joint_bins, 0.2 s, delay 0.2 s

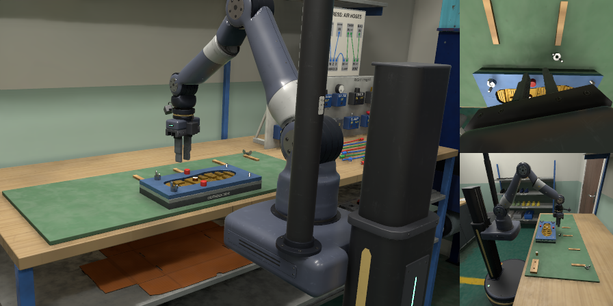R joints -3 42 82 0 57 -15, 541 30 95, -1 0 -100, 31 -95 0, 28. Torso joints 522. Base. Camera -616 796 457, 75 -62 -24, -63 -78 4

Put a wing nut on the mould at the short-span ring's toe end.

134 134 123 129 129 94 65 128 128 128 128
